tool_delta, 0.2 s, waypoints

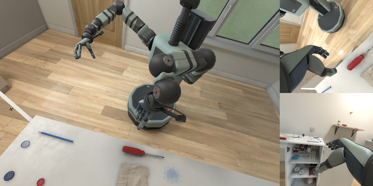R -226 481 607, 37 60 -71, -60 -43 -67, 81, tips 13 -10 103, 18 89 104, 3 90 105, -11 90 102. L 72 439 210, -33 83 -44, -7 -49 -87, 47, tips 13 -9 104, 20 -69 105, 5 -69 105, -8 -33 55. Camera 1333, 13 78 62, 99 -17 0

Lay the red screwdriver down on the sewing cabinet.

R500500500500500500500 L499499498500500500500t500500500i500500500m500500500r500501499
